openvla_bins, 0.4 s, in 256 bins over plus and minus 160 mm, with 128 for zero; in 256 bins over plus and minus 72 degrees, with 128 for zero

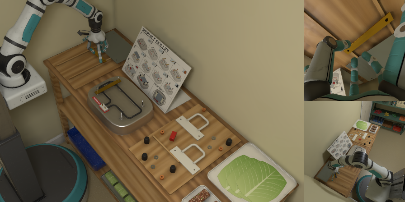R -323 -305 2210, -4 66 75, 85 -37 38, 36, tips 0 -26 147, 113 -36 129, 16 21 146, -15 21 147, -112 -36 130. Base. Camera 1556, 4 -66 -75

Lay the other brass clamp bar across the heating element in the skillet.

121 119 151 129 121 120 59 128 128 128 128 128 128 128 128 128 128 128 128 127 128 127 128 128 128
